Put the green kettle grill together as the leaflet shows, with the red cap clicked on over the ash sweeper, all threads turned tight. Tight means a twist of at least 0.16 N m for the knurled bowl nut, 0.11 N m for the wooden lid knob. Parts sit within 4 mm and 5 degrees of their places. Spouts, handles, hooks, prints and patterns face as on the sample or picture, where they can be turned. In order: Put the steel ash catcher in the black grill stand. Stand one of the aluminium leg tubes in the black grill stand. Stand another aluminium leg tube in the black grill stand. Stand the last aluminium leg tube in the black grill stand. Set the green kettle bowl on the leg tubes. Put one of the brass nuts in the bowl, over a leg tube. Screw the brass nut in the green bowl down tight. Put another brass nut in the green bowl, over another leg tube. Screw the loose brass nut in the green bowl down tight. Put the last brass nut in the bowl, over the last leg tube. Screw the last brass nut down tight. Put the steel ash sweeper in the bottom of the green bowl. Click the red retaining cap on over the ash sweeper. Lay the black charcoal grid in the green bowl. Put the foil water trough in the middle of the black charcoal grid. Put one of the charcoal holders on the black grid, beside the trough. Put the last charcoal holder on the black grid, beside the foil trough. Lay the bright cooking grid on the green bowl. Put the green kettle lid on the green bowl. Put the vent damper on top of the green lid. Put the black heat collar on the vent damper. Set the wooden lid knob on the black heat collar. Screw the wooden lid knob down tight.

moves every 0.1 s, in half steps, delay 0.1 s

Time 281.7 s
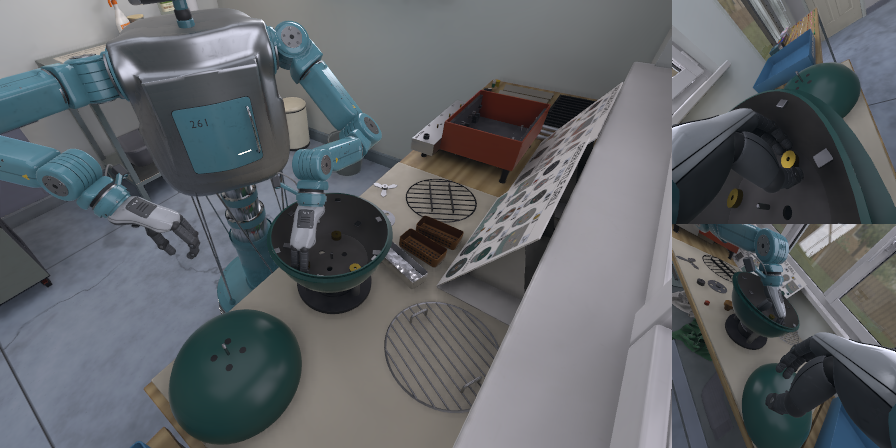C542 R416619369510599498598490481033t515523624i523571625m507571625e319559390 L475645380494600498507502600032t516476624i523430625m506428625e512614468

L500500498i500504500m500505500
Lt500497500i500505500m500505500
Lt500497500m500505500
Li500504500m500505500
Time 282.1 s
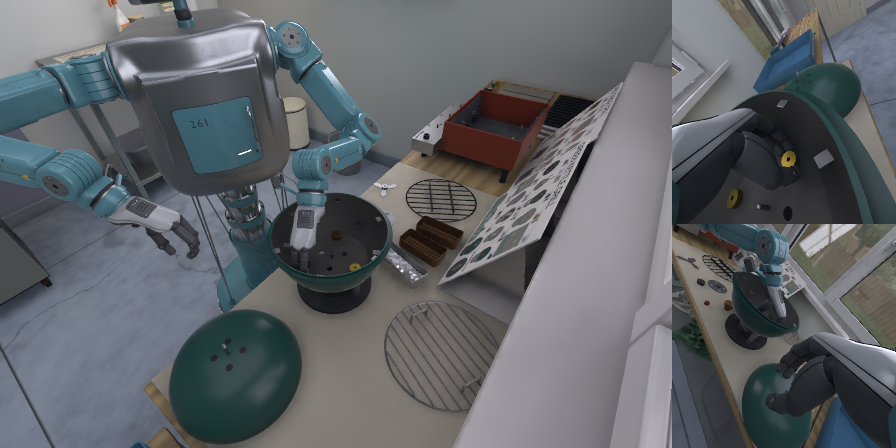C542 R416619369510599498598490481033t515523624i523571625m507571625e319559390 L475645380494600498507502600023t515472624i523435625m506433625e511614468

Lt500502500i500505500m500501500
Lt501495499i500503499m500503499
Lt502481494i499508497m499509496
Lt503471489i498512495m499513494
Lt502478492i498509496m499511495
L500500500t502478492i498510496m500512495
hold
